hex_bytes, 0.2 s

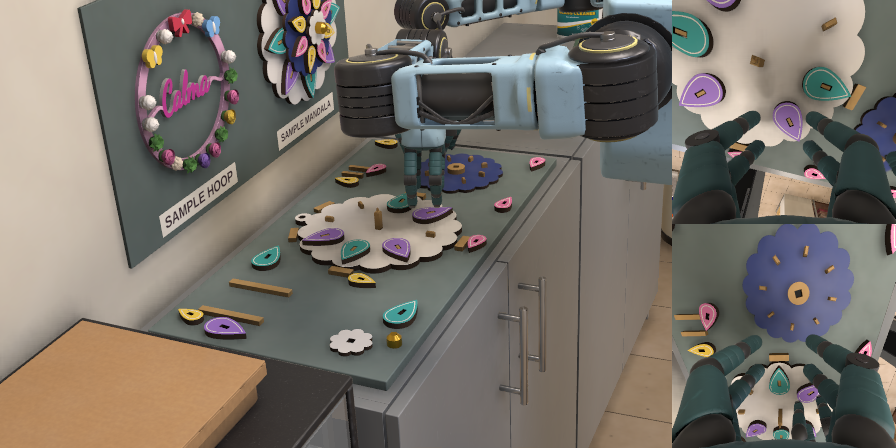R 97 651 1611, 0 100 0, 89 0 -46, 45, tips 19 -30 131, 19 31 131, -19 30 131, -19 -30 132. L 81 672 1472, -2 100 1, 15 0 99, 46, tips 18 30 131, 19 -32 131, -19 -30 131, -19 30 131. Base. Camera 747, -4 44 90, 100 9 0

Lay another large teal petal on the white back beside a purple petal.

8008008008008008009A9800800800800800800800800800800800800A1362A7DD7F27EDC2795180080080080080080080080080080080C804800800800
